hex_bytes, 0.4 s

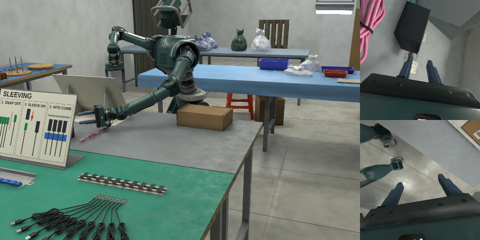R -430 469 2314, 0 100 0, -92 0 -40, 90. L -524 551 1775, -97 5 -25, -3 -100 -9, 36. Base. Camera 1436, -1 31 95, 100 2 0

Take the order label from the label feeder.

8008008008008008002E47ED7D69F57F67FA82BAC5800800800
